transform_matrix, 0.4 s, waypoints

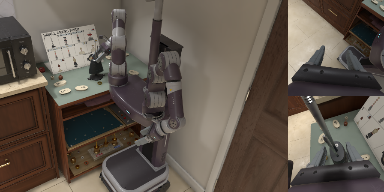R 69 -472 954, 78 -7 -63, -11 -99 -2, 63. L 251 331 940, 42 -58 -70, -82 -58 -1, 69. Base. Camera 872 1086 1884, -52 -63 -58, -80 59 7
right matrix: 0.622 -0.108 0.776 0.069 -0.082 -0.994 -0.072 -0.472 0.779 -0.019 -0.627 0.954; gripper: 0.063
left matrix: 0.398 -0.817 0.417 0.251 -0.577 -0.576 -0.579 0.331 0.713 -0.010 -0.701 0.940; gripper: 0.069
base: 0.000 0.000 0.000

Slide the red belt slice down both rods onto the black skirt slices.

right matrix: 0.626 -0.109 0.772 0.054 -0.082 -0.994 -0.074 -0.471 0.776 -0.018 -0.631 0.969
left matrix: 0.399 -0.817 0.416 0.251 -0.576 -0.576 -0.580 0.332 0.714 -0.008 -0.700 0.939
